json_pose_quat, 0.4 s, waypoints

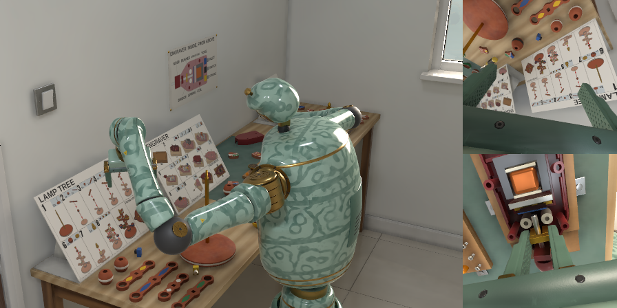R 246 -642 64, 0 0 -100, -99 12 0, 24. L 456 319 375, 24 -43 -87, 87 49 -1, 110. Base. Camera -325 1668 1079, 31 -87 -38, -94 -34 1
{"right": {"position": [0.246, -0.642, 0.064], "rotation": [0.001, 0.662, -0.750, -0.001], "gripper": 0.024}, "left": {"position": [0.456, 0.319, 0.375], "rotation": [0.218, 0.485, 0.837, -0.132], "gripper": 0.110}, "base": [0.000, 0.000, 0.000]}

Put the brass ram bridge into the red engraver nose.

{"right": {"position": [0.246, -0.642, 0.059], "gripper": 0.021}}
